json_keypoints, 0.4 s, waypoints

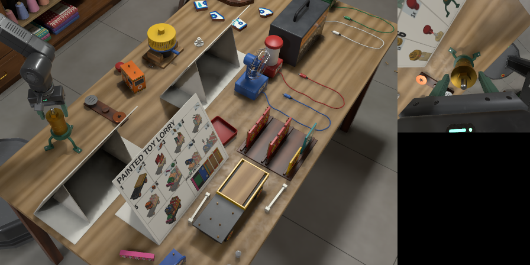R 475 -190 169, -1 1 -100, -100 -6 0, 70. Base. Camera 887 -1203 1379, 6 59 -80, 100 -9 0
{"arm": {"points": [476.0, -191.3, 289.4, 520.1, -187.7, 169.2, 430.6, -193.0, 169.7]}, "base": [0.0, 0.0, 0.000]}

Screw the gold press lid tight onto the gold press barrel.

{"arm": {"points": [476.3, -190.8, 289.1, 497.1, -159.8, 169.1, 453.9, -220.6, 169.1]}, "base": [0.0, 0.1, 0.000]}
